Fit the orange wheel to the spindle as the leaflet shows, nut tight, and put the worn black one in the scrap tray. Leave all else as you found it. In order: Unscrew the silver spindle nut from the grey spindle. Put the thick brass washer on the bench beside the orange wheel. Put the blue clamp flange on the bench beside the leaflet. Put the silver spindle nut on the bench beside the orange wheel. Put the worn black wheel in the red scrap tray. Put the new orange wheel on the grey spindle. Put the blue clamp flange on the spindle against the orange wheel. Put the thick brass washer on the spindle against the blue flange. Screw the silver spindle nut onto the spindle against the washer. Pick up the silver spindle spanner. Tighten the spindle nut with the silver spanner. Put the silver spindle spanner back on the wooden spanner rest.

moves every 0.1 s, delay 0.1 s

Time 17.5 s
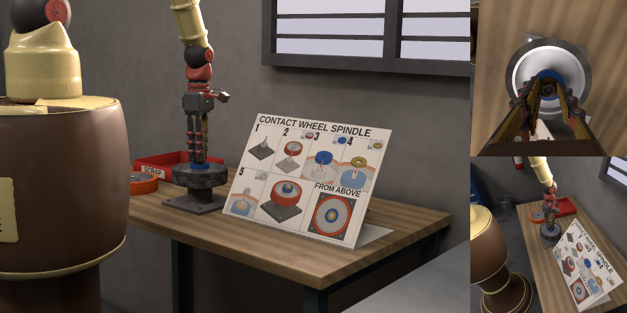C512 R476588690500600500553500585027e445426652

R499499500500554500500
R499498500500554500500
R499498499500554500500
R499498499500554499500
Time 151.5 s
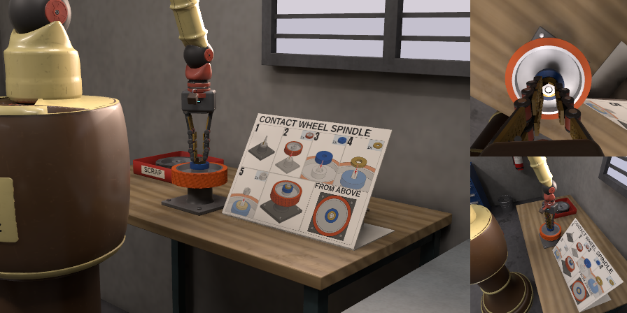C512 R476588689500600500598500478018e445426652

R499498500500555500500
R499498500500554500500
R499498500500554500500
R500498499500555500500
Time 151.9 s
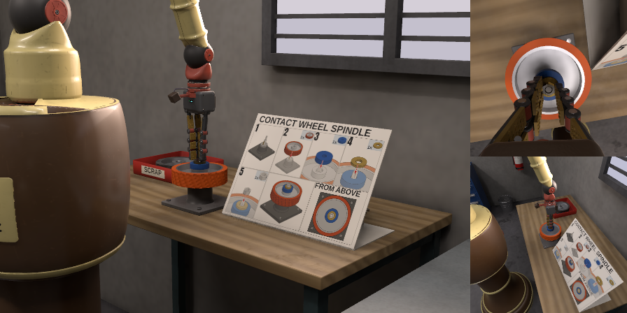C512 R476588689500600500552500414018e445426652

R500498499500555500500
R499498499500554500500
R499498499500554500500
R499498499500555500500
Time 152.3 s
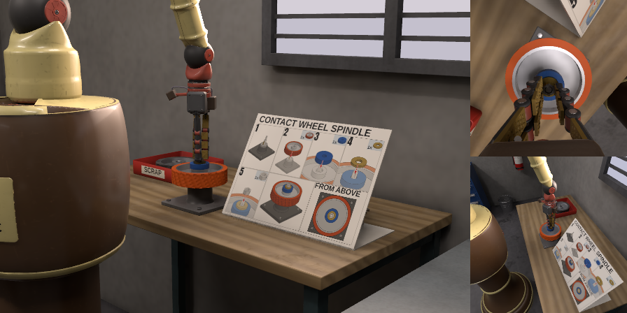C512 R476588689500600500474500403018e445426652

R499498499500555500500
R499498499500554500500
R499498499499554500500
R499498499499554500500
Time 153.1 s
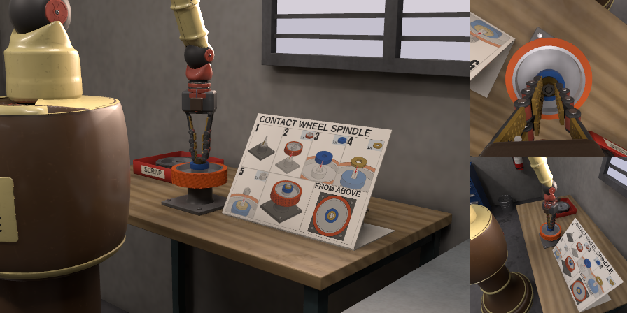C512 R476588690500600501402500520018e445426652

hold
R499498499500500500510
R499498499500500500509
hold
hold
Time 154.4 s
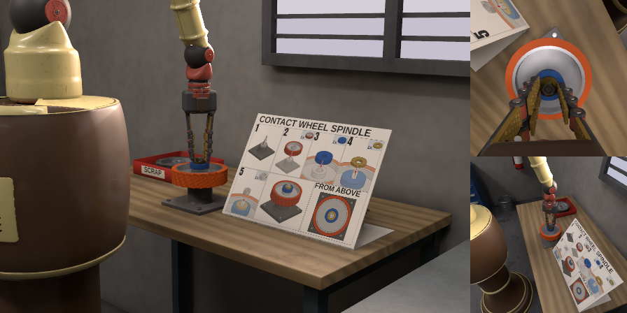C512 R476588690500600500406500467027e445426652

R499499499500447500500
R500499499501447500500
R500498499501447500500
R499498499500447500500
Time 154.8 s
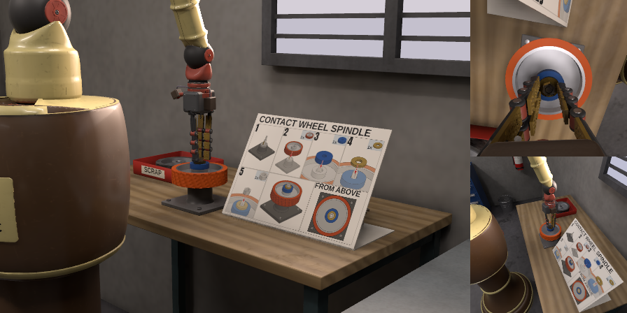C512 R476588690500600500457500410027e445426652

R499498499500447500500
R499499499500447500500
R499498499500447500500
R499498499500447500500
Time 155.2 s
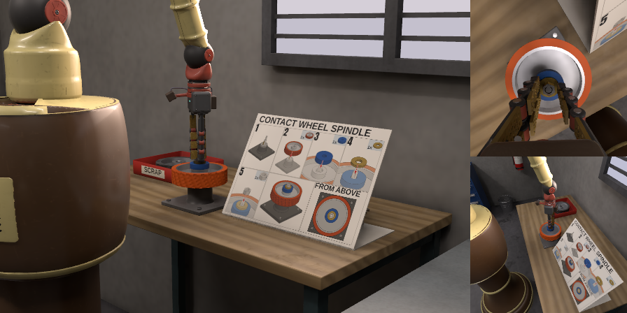C512 R476588689500600500533500406027e445426652

R500498499500447500500
R500499499500447500500
R499499500500448500500
R499498500500465500500
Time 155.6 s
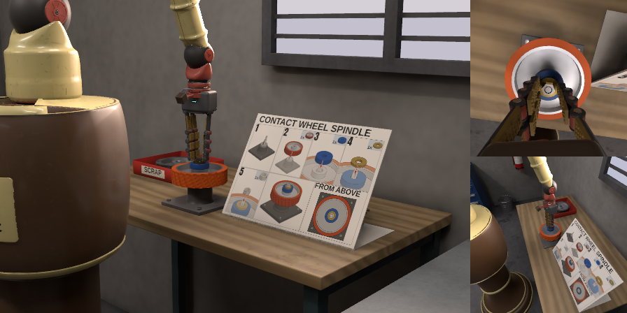C512 R476588689500600500590500457027e445426652

R499498499500485500500
hold
R499499499500500500485
hold
hold
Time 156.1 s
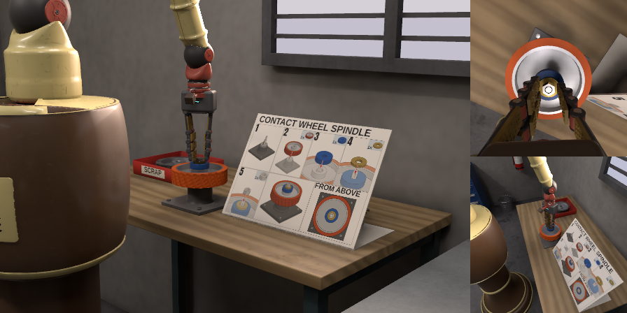C512 R476588689500600500598500478027e445426652

hold
R499498499
hold
hold
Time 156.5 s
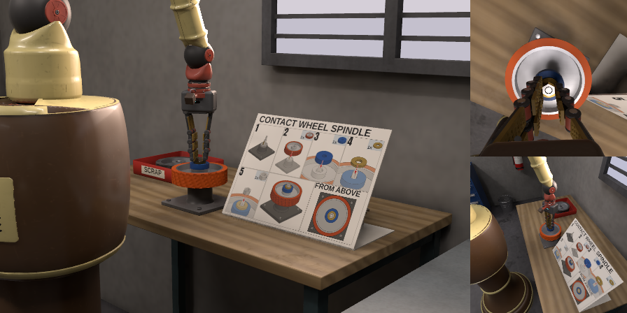C512 R476588690500600500598500478019e445426652

hold
R499498499500502500490
R499498499500518500500
R499498499500539500500
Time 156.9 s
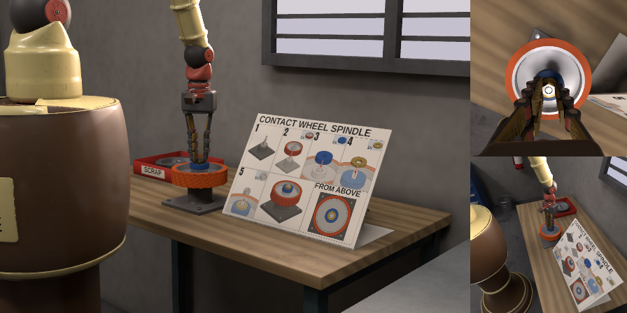C512 R476588690500600500597500474019e445426652

R499498499500551500500
R499498499500554500500
R499498499500555499500
R499498499500554499500
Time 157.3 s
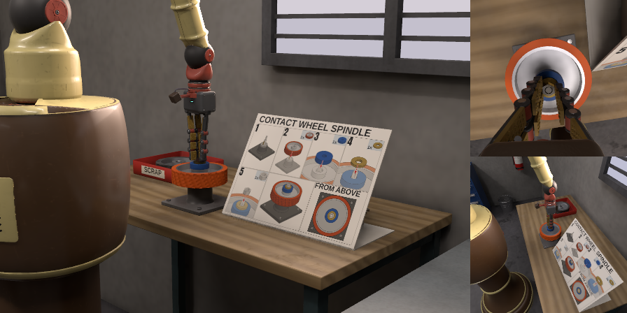C512 R476588690500600500554500416018e445426652

R499498499500554500500
R499498499500554500500
R499498499500554500500
R499498499500555500500
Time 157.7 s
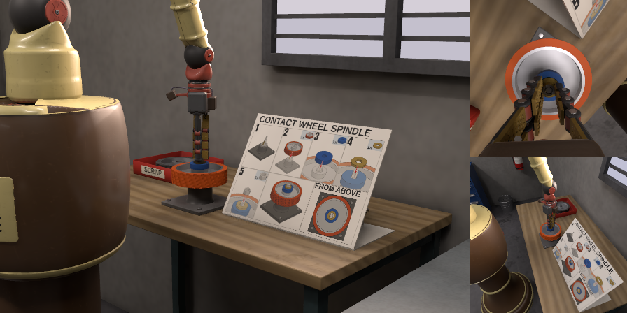C512 R476588689500600500477500403018e445426652

R499498499500555500500
R499498500500554500500
R499498500500554500500
R499498500500554500500
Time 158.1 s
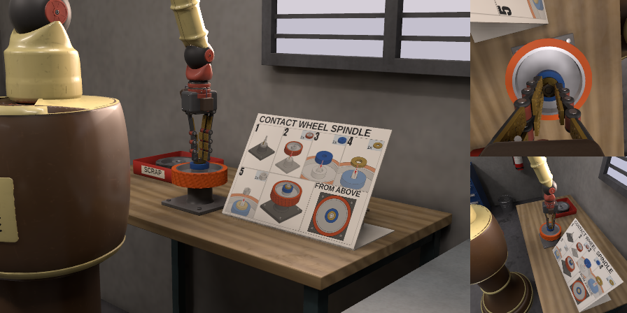C512 R476588689500600500414500449018e445426652

R499498500500554500500
R499498500500553500500
R499498500500536500500
R499498500500515500500
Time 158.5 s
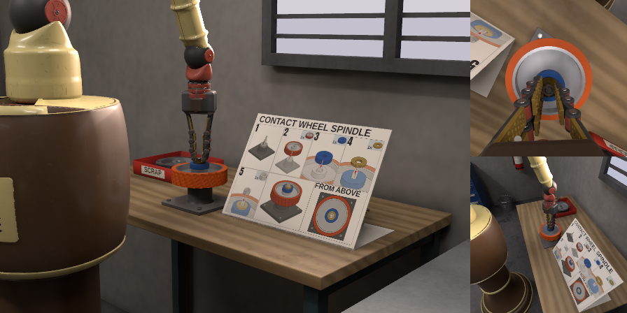C512 R476588689500600501403500523018e445426652

hold
hold
R499498500500501500518
hold
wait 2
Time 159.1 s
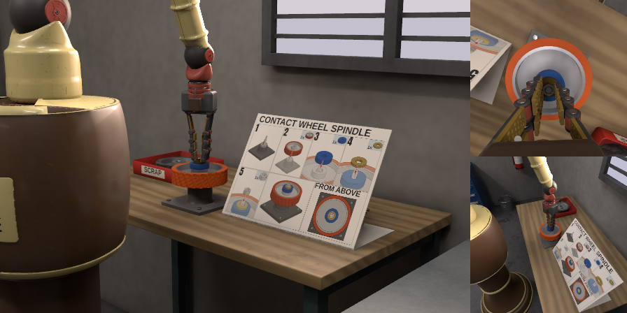C512 R476588689500600500404500529018e445426652

hold
hold
hold
hold
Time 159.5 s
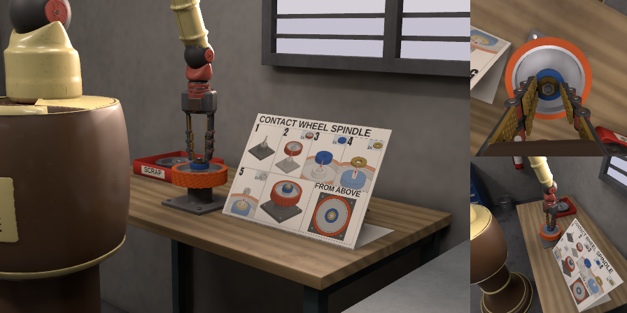C512 R476588690500600500404500529037e445426652

hold
hold
R499498498
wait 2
R499498499
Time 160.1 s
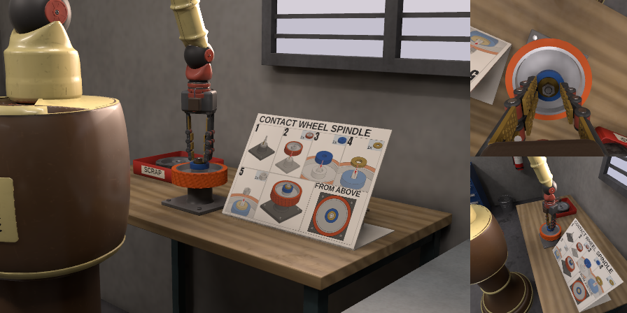C512 R476588689500600500404500529037e445426652

hold
R499497499500500500504
R499488499500499500500
R500476500500497499500
R510476512500494499500
R521485526500490500500
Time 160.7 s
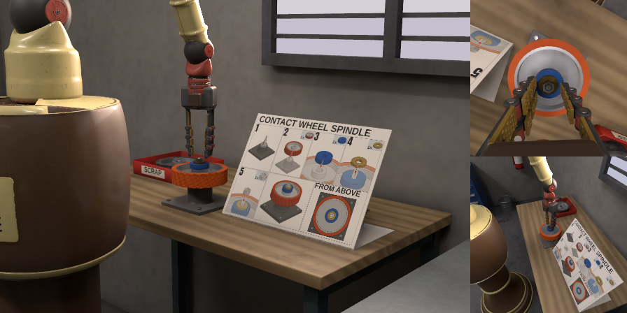C512 R476583689500600500404500527040e443423650

R531497538499488501500
R536504543500488500500
R536508543500489500500
R535507541501489500500
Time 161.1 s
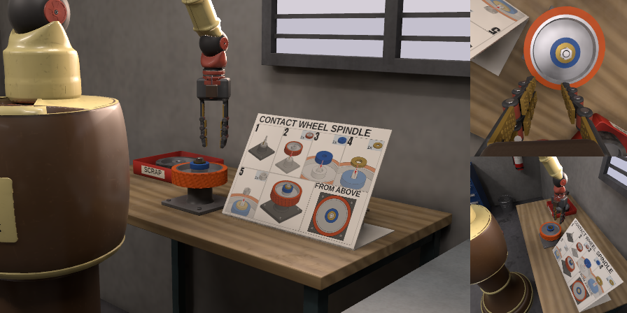C512 R488581704500600500401500512041e448428656

R537506537501487499500
R541507532501486499500
R547510522501485499500
R551513509501484499500
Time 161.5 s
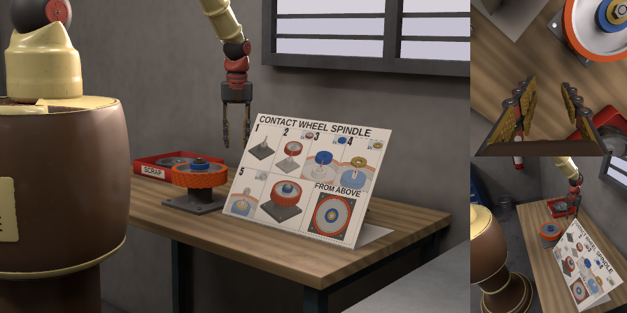C512 R504585721499600499400499493041e456441664

R550513492501484499500
R548512478501485499500
R543511467502487499500
R539510461501488499500
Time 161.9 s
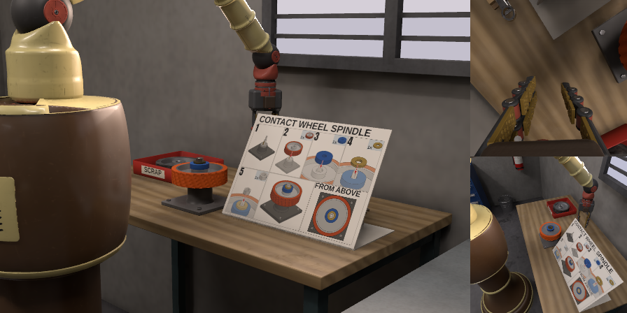C512 R526591720499600499405499470041e468454663

R537509458501488499500
R536510458500488499500
R536510458500489499500
R535510458500489499500
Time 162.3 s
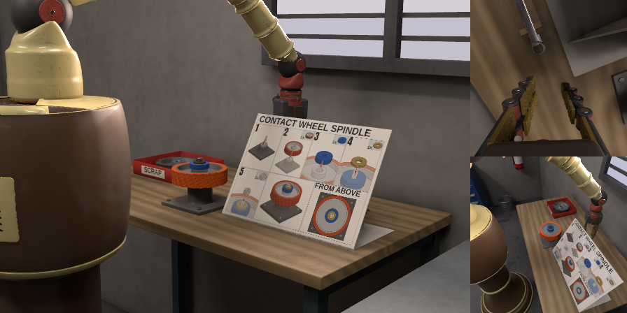C512 R543596703500600501412500453041e478459654

R535509458500489499500
R534510459500489500500
R529512466500490500500
R522516474500491499500
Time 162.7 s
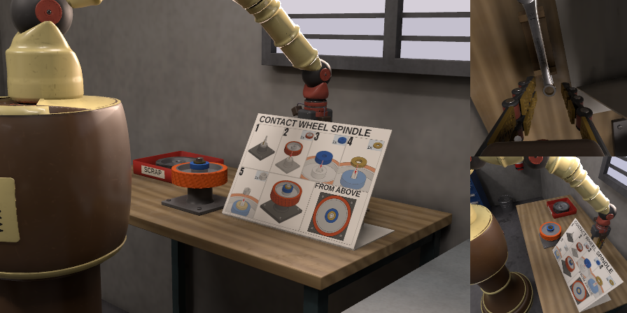C512 R559601685499600501420500439041e487466645

R512516485499493498500
R504514494499495499500
R499508499500497499500
R498502499
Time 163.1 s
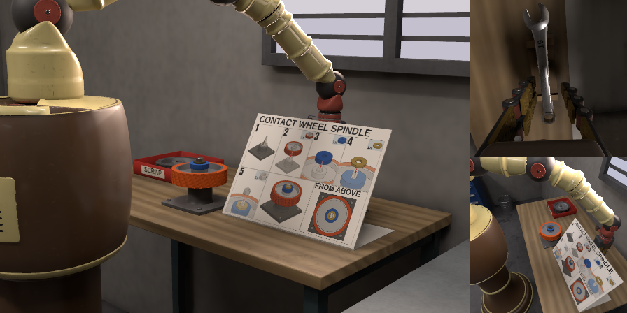C512 R566608678499600500428500431041e491474641

hold
hold
hold
hold
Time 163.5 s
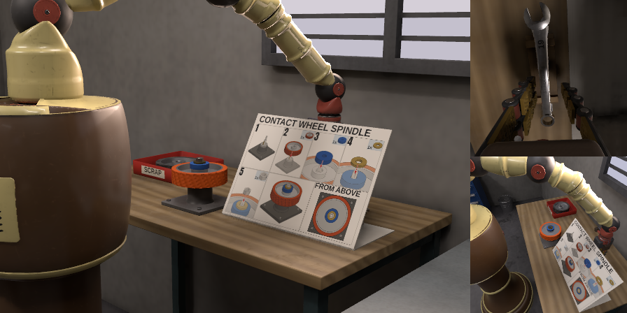C512 R566609678500600500428500430041e492474641

hold
R498497500
hold
hold
hold
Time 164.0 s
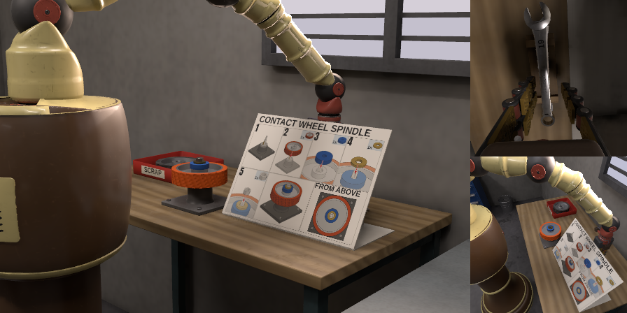C512 R566609678500600500428500430041e491474641

R502506500500499500500
R505514501500497500500
R504516501
R502512501
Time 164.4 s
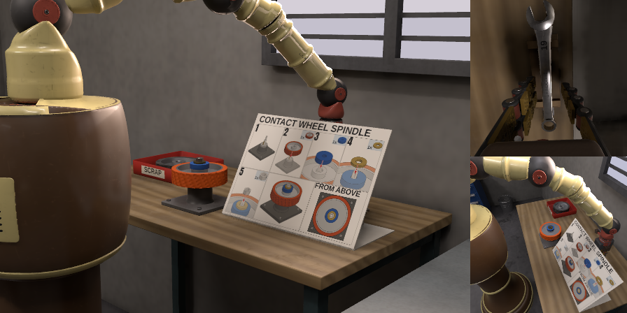C512 R567614678500600500430500429041e492478641

R499508500
R497507499
R498503499
hold
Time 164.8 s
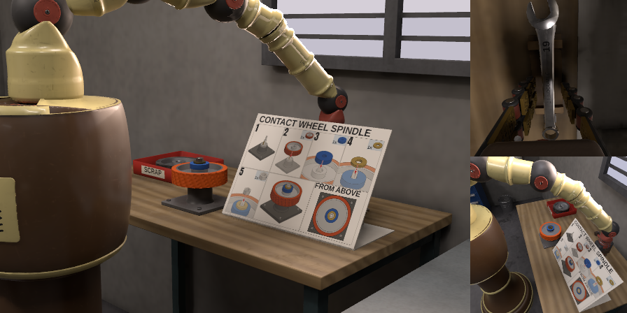C512 R567618679500600500430500428041e493483642

hold
R499498499500500500469
hold
hold
hold
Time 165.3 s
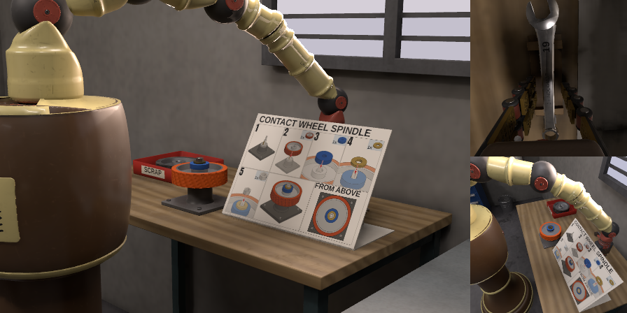C512 R568619679500600500430500428041e493484642

hold
hold
hold
hold
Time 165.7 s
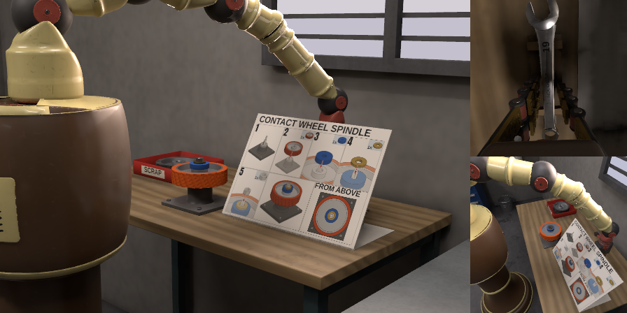C512 R568619679500600500430500428024e493484642

hold
hold
hold
hold
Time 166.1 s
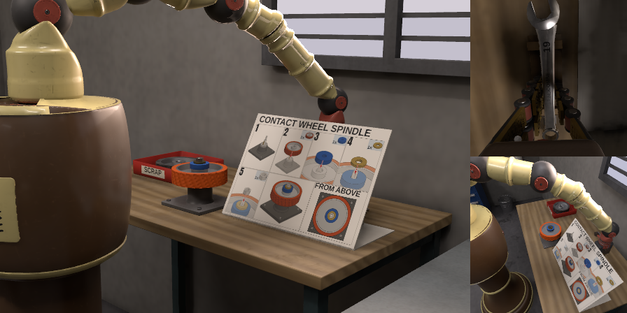C512 R568619679500600500430500428018e493484642

R499486499500499500500
R497474501500497500500
R492464509500491499500
R482464517500485500500
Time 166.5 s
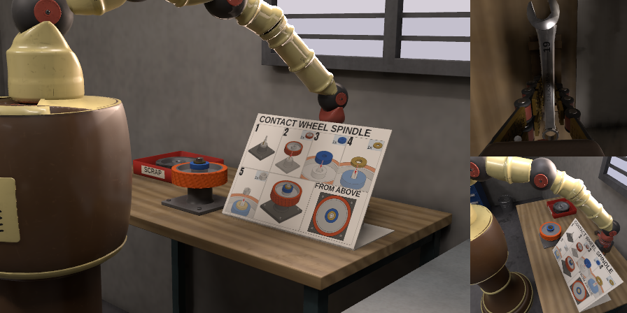C512 R567614679500600500431500427018e493479641

R472469527500482500500
R465476534500481501500
R463480537499481501500
R464480537500481500500
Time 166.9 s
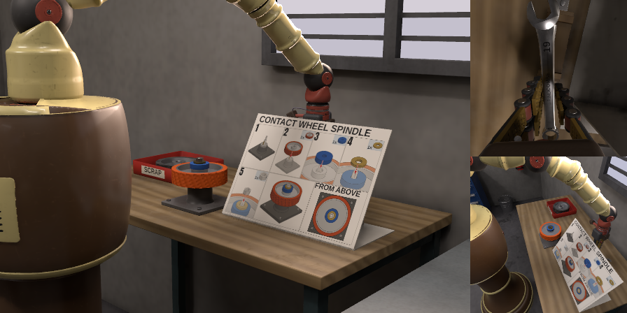C512 R557602689500600501451501413018e486466647

R464480537500481500500
R464479536500481501500
R462479535500480501500
R461480534500478500500
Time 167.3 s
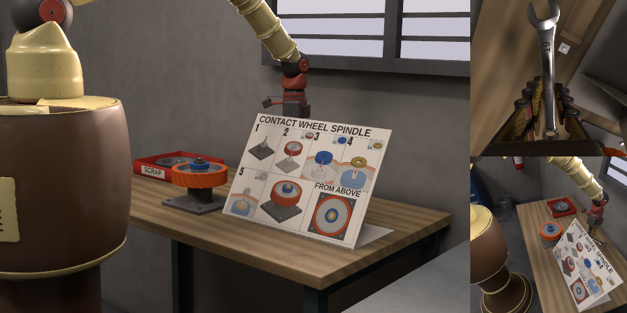C512 R542595705500600500478500402018e477458656

R458480531500474500500
R457481526500470501500
R457482517501465501500
R458485508501462501500
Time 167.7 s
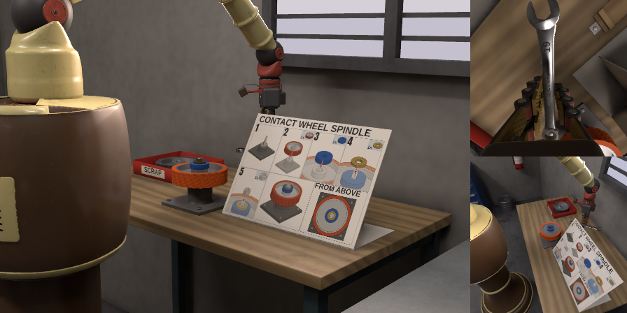C512 R524587719500600500516500401018e466450662

R460488498500461501500
R464491491500461500500
R467494484500461500500
R469495480500461501500
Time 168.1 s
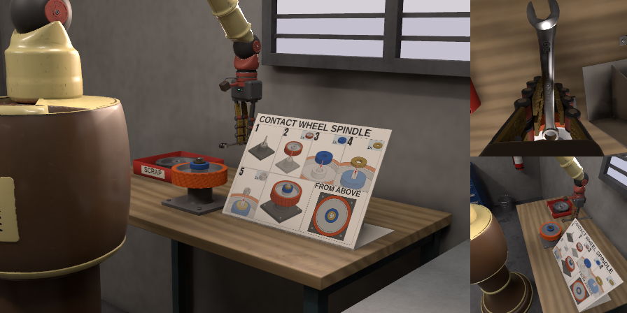C512 R508583720500600501567500426018e457440662

R469495479499461501500
R469495480499461500500
R469496480500461500500
R469496479500461501500
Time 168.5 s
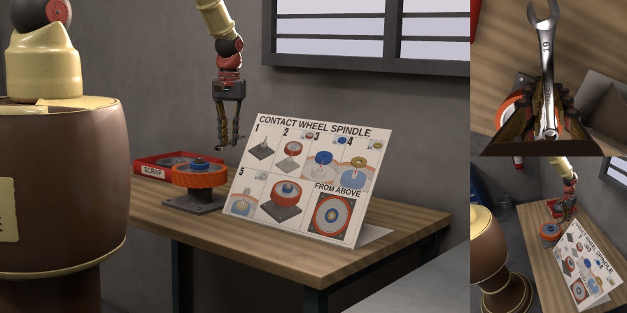C512 R495582711500600500597500475018e451432659

R469495479500461501500
R469495479500461500500
R469496479500460500500
R469496479499460500500
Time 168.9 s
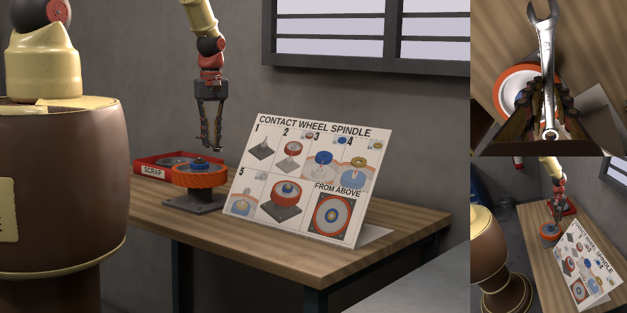C512 R482581703500600501594499533018e444425655

R470495479500461500500
R470496479500461501500
R470496479500461501500
R470496479499461501500
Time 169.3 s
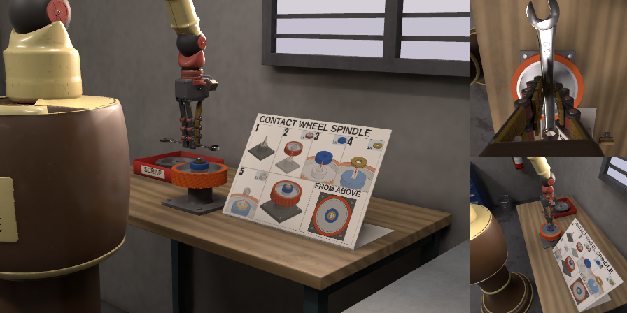C512 R469580694501600501560499580018e438420651

R471497480500462500500
R474500482500463501500
R483506487500467501500
R492512494500473501500
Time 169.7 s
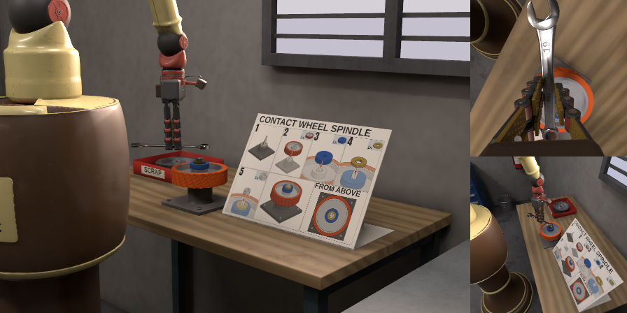C512 R457580686500600500507500600018e432416648

R498513498500481501500
R500510499500488500500
R500504499500494500500
hold
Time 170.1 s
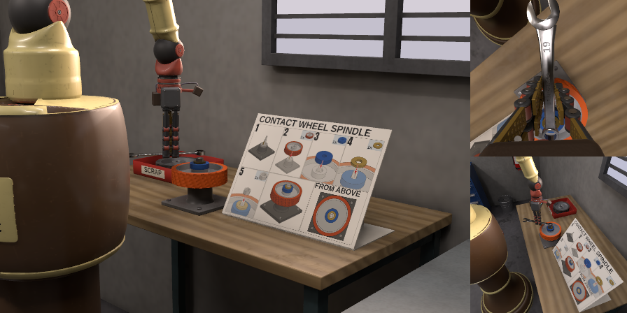C512 R456585684500600500477500597018e433420650

hold
hold
hold
hold
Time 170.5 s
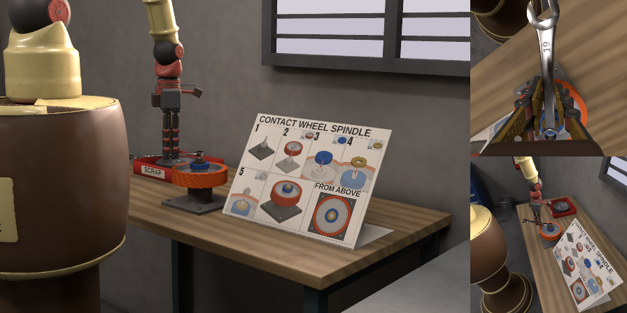C512 R455586684500600500475500597018e433420651

R501498499
hold
hold
hold
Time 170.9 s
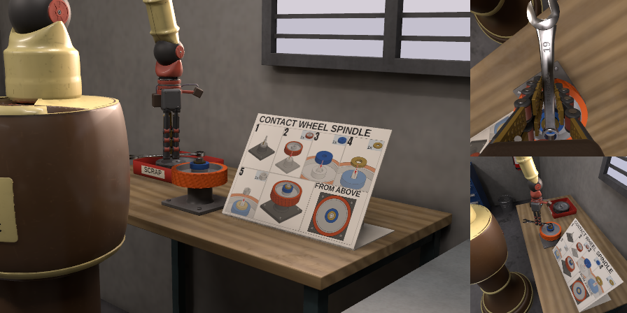C512 R456586684500600500475500597018e434420650

R499500499
R499502498500499500500
R499502498
R500502499
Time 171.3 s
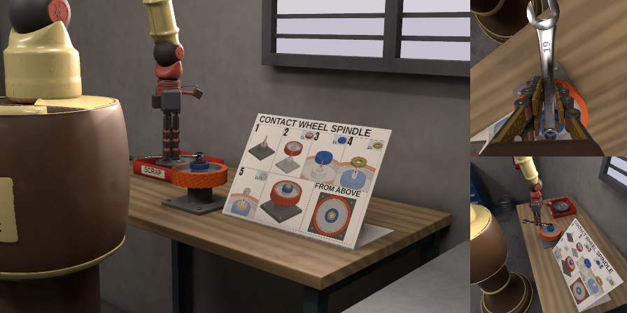C512 R455587684500600500474500597018e434421651

R499501499
hold
R499499498
R500499498
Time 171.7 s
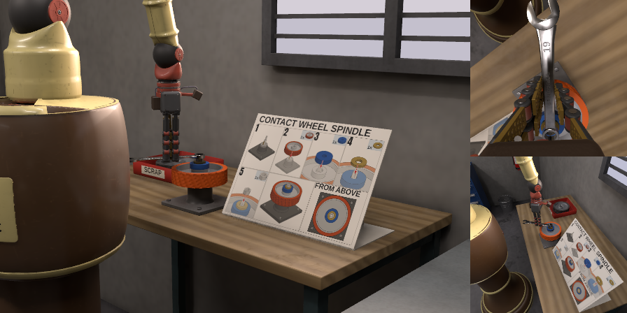C512 R455587684500600500474500597018e434421651

R501499499
R501498500
R500498500
hold
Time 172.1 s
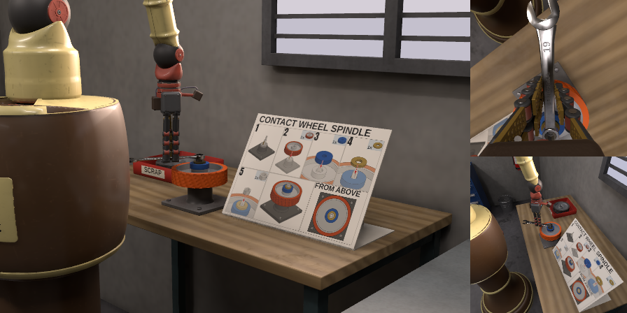C512 R455588684500600500474500597018e434422652

hold
R499499499
R500499499
hold
hold
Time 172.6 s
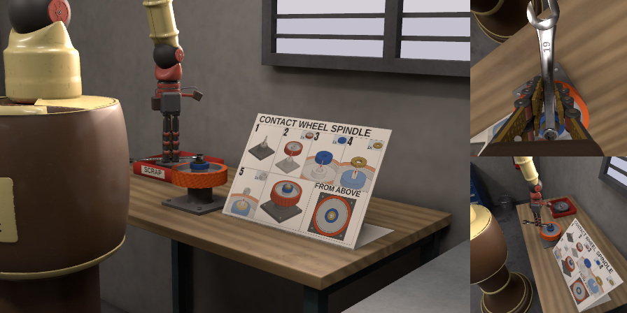C512 R455588684500600500474500597018e434422652

R500499499
hold
hold
hold
R499499502500505500500
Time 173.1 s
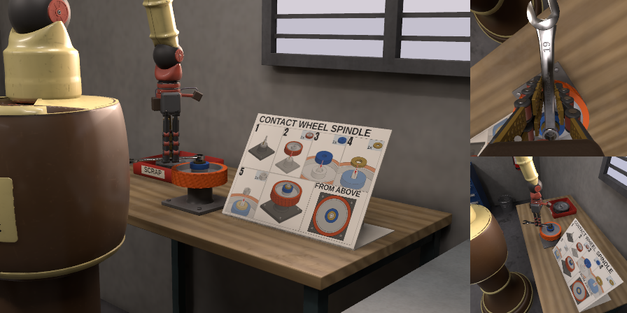C512 R455588684500600500474500597018e434422652

R499499506500510500500
R499499510500514500500
R499498512501517501500
R500498514501519501500
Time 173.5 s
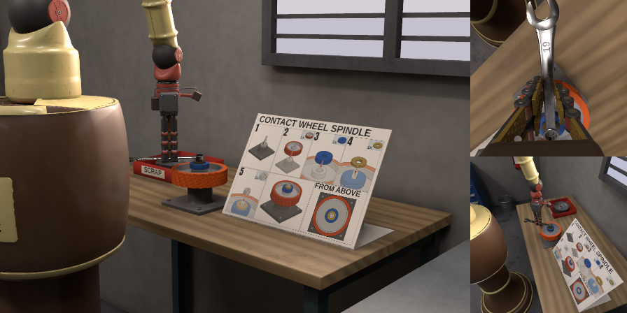C512 R455588687501600499490501599018e433422653

R501498514501520500500
R502498515501520500500
R503498515501520500500
R504498515502520500500
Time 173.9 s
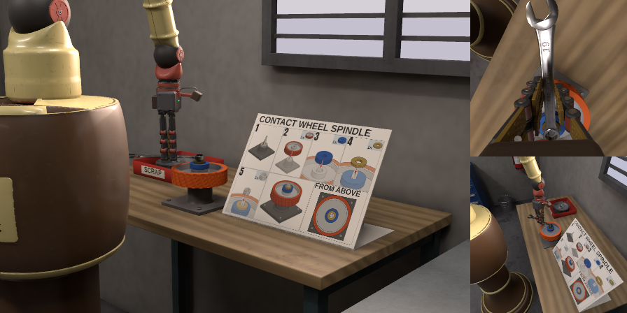C512 R455588693500600499517501598018e433424656

R505498515502521500500
R507498515502521500500
R508498515501521499500
R509498514501522499500
